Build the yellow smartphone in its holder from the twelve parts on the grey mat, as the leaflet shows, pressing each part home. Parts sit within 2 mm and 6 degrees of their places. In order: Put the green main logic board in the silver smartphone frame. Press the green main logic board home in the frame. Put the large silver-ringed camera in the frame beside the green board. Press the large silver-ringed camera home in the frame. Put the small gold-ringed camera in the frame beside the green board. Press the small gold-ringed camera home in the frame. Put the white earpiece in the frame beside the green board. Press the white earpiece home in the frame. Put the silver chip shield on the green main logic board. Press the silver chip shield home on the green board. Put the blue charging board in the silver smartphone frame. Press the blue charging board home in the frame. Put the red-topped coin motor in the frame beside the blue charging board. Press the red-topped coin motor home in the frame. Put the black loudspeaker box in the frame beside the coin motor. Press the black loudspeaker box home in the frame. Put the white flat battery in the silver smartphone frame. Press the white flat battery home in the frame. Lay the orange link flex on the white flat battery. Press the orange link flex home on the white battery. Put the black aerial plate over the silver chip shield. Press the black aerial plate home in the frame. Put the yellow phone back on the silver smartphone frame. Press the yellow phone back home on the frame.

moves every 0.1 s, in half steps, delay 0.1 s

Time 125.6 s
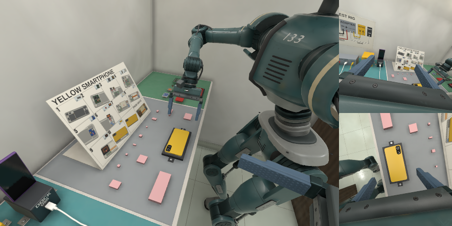C535 R521605391490593464404500528110e541539484 L518544274416507554554496584110e610591275

hold
hold
hold
hold
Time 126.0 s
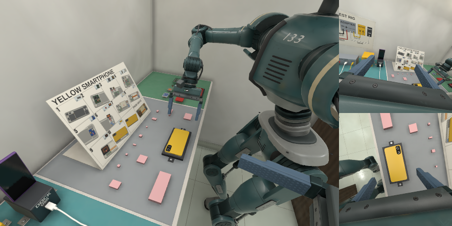C535 R521605391490593464404500528110e541539484 L518544274416507554554496584110e610591275

done
